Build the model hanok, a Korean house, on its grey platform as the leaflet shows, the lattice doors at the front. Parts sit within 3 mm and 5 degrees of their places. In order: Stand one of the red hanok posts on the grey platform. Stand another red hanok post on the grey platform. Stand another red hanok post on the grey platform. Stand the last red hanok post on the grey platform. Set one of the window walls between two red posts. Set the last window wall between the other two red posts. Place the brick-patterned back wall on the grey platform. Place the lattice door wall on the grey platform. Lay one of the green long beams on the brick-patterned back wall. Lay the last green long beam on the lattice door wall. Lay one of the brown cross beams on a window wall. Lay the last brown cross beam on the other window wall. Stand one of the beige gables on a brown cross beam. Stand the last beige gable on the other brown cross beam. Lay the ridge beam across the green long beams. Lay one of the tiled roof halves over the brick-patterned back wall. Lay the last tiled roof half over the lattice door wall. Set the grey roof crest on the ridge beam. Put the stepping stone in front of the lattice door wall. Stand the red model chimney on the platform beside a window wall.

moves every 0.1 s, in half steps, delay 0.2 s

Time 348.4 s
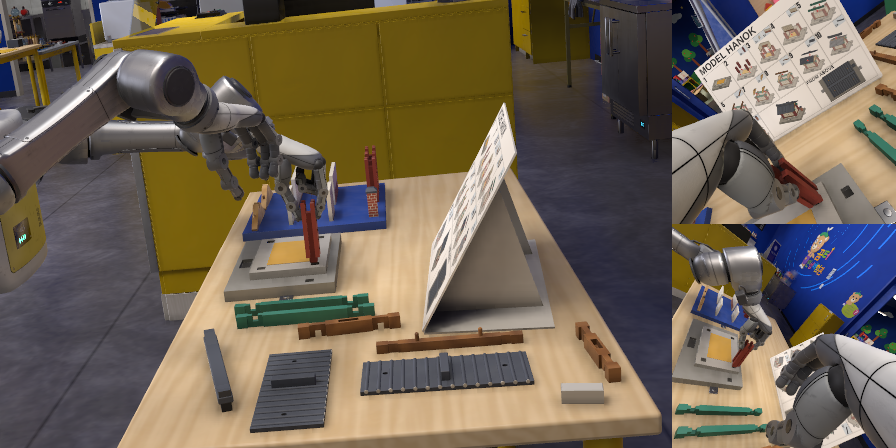C516 R461575580515596523553472580040t514523634i525579635m506579636r489580631e373565503 L477607646504600499400504502005t516464634i517434635m507451567r489453559e434584731

L499514502501500498500
L499514502
L497512501
L497508501
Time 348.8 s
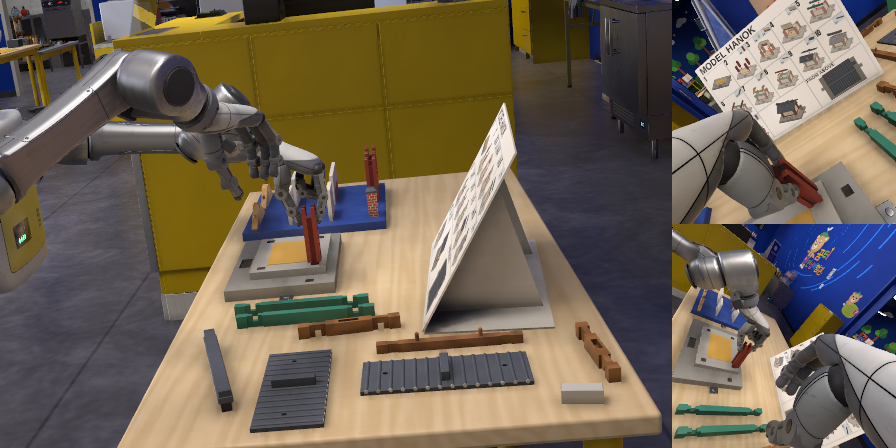C516 R461575580515596523553472580040t514523634i525579635m506579636r489580631e373566503 L477610646506600500400506502005t516464634i517434635m507451567r489453559e434586732

hold
Lt503485495i502515495r500501501
Lt504482493i503518493m500501501
Lt503485495i502515495
Lt501495499i501505499m500499500r500499499
Lt500501500i500499500m500499499r500499499
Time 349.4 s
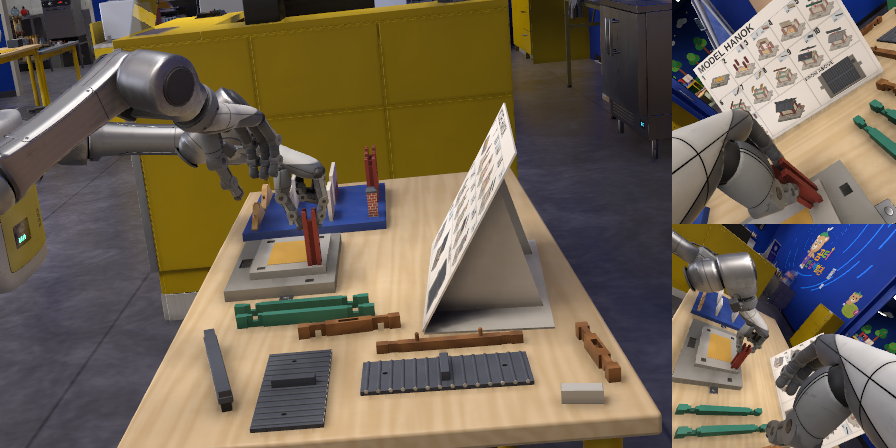C516 R461575580515596523553472580040t514523634i525579635m506579636r489580631e373566503 L477611646506600500400506502004t516463633i517434635m507452568r489454560e434587732

Lt500501500
Lt500501500i500499500
Lt500501500
L498498504t500503500i500498500
L498496504t499507500i500494500m500500502r500502503
